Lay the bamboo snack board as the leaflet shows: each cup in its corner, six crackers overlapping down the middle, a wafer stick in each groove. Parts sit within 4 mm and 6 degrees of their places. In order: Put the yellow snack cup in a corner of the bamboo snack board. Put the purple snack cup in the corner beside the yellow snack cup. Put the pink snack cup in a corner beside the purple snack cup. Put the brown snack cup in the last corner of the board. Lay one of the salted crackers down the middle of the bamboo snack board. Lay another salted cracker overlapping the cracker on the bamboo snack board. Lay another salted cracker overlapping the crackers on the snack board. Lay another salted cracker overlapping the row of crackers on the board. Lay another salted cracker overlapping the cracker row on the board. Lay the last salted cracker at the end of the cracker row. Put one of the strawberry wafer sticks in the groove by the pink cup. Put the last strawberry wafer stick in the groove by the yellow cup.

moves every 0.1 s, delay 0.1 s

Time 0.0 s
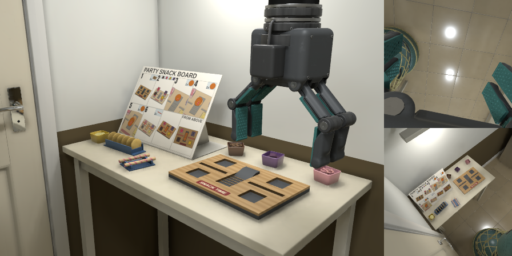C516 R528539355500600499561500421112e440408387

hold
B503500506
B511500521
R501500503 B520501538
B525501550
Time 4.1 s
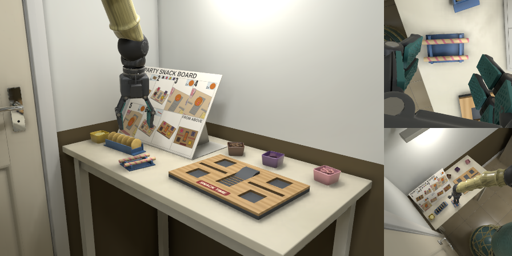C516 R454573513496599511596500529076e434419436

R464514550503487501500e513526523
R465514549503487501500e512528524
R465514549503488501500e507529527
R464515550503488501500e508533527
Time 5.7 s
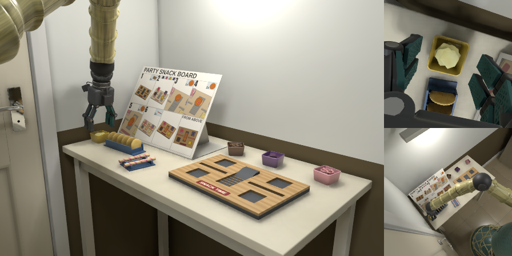C516 R413590568486598514571500571076e448461467

R501500500
hold
hold
hold
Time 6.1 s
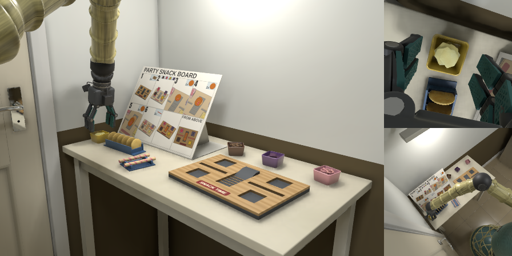C516 R413590568486598514571500571076e448461467

hold
R498508502500499500500
R496518503e505517506
R497521502500499501500e510521506
R500517501e508515504
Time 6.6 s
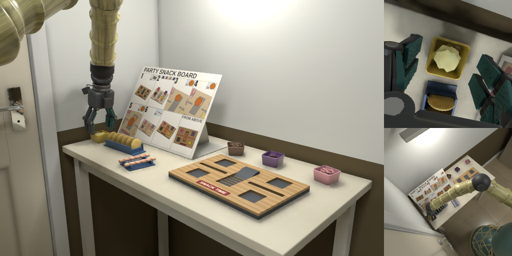C516 R412594568486598514570500571076e449465468

R500508500500500500500e503508503
R499502499500500500474
R499500500
hold
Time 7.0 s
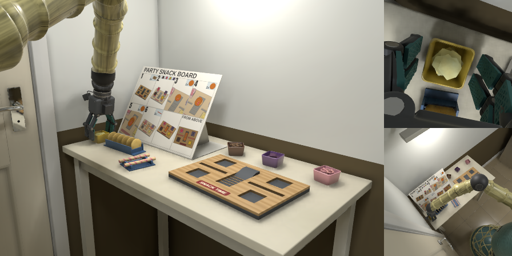C516 R412599569485598514569501572075e451470470

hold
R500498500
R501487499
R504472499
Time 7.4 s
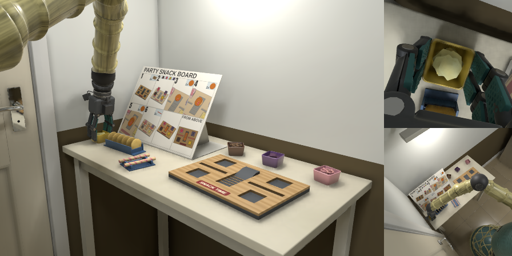C516 R412599569485598514569501572055e451469470

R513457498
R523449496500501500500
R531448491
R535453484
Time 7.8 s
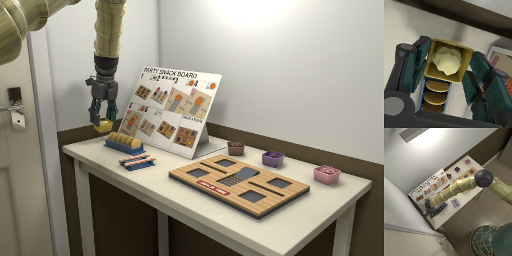C516 R418582568486598514570500571056e455459463

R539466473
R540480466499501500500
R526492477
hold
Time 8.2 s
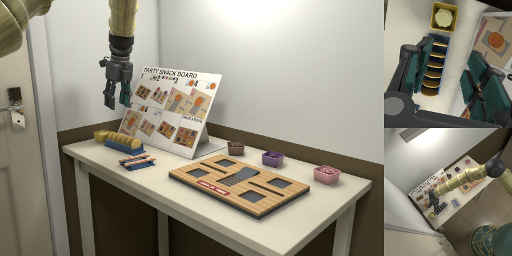C516 R435566557486598515571500571050e466446449

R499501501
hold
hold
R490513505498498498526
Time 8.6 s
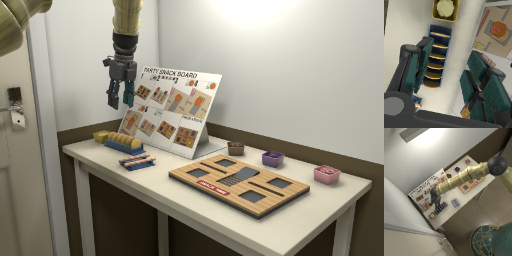C516 R436566556486598514571500571050e467445448

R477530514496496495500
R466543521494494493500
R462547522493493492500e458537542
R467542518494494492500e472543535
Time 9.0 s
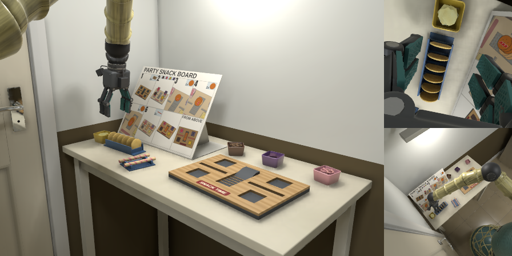C516 R428577561491599507567500574076e457453459

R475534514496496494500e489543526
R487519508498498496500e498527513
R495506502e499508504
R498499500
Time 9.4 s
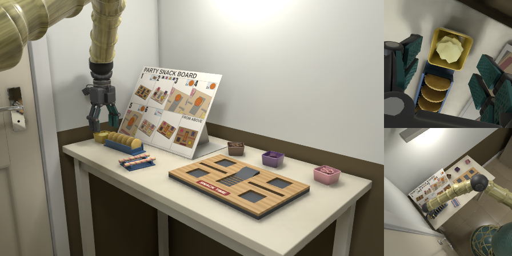C516 R417592567500600500562500579076e450470470

hold
R501500500
hold
R500504501502499503500
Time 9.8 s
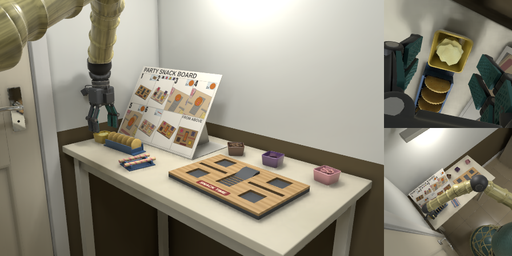C516 R417591567500600500562500579076e449470470

R498512503505499506500
R498517503505500507500
R499518502
R499512500501500502500
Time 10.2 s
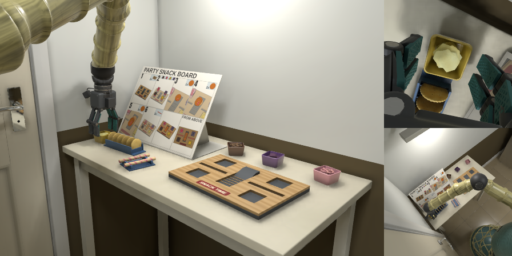C516 R416596568493600505561500579076e454473470

R499505500
R500501499500500500474
hold
R500500500
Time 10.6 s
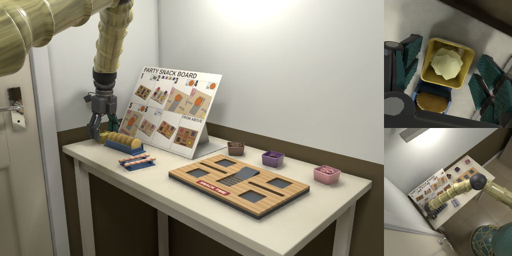C516 R416599568492599506561501579073e455475470

hold
hold
hold
R500492500
R500480500
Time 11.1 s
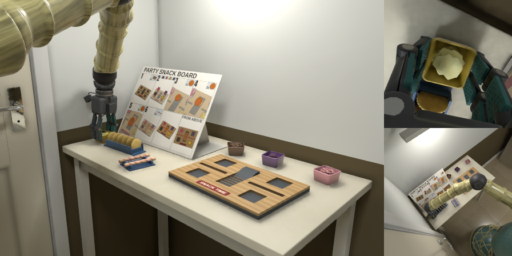C516 R416599568492599506561501579055e455475470

R502464497
R507451492
R515448484
R525454474e525465469
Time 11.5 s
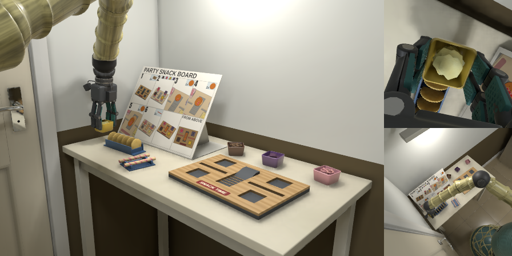C516 R418585567492599506561500579055e456465466

R533463465e532467464
R539474459e534471461
R542484457e534476461
R542491456e533481461
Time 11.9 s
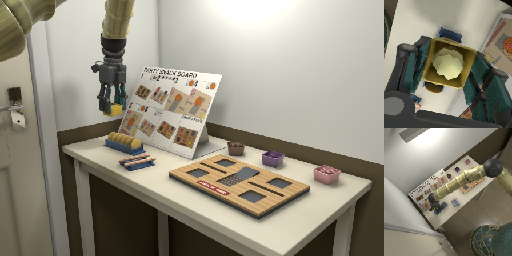C516 R431569552492599507561500579055e469450450

R544497455e533484461
R544502454e532489462
R544504455
R544508455
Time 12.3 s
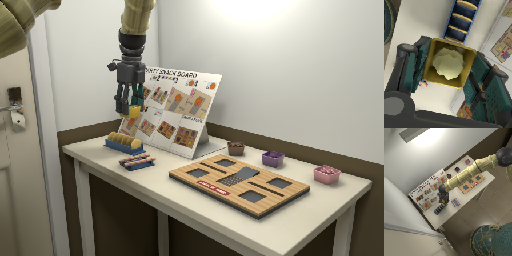C516 R450567533492599506561500579055e483443433

R543509456
R543510455e528498461
R543510455e528501461
R542510456e525502461
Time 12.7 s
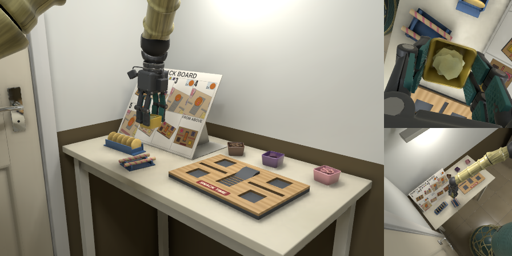C516 R470571513491599506561500579055e496441416

R542511456500500499500e524503460
R542511456e522504460
R543511456
R543511456499502500500
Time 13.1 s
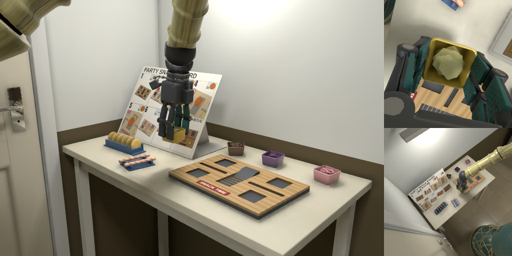C516 R489575494492599507561500579055e507442398

R542511456499504500500
R542510456499506500500e516506459
R542510456499507499500e514507458
R543510456500507499500
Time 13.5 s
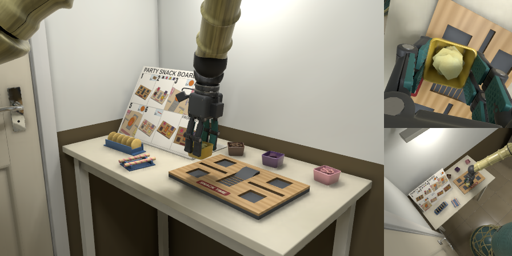C516 R508580475491599507565501576055e516445379

R543509456500507500500
R543507456499507500500
R538507460499505499500e507509463
R532506466e506510469
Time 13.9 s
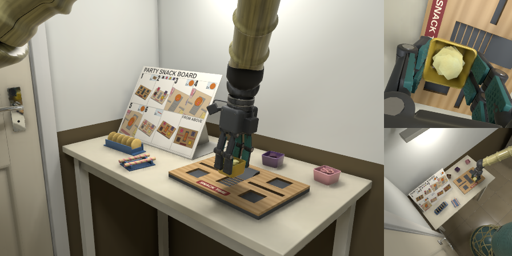C516 R527584455492599508573501568055e521449360

R522503477e504507479
R510501491
hold
hold
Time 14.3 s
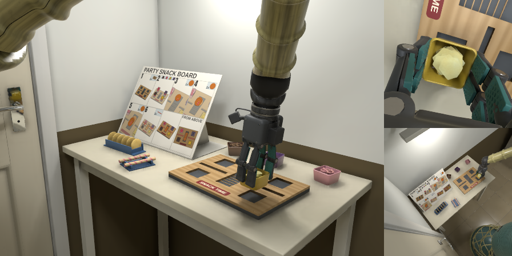C516 R538586445493599508574500567055e523453350

hold
hold
R499499500
R498499500
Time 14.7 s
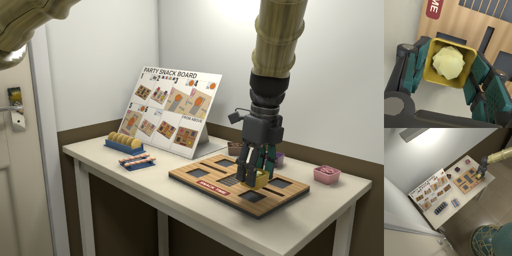C516 R537586445493599507574500567055e523452350

hold
hold
hold
R499509502
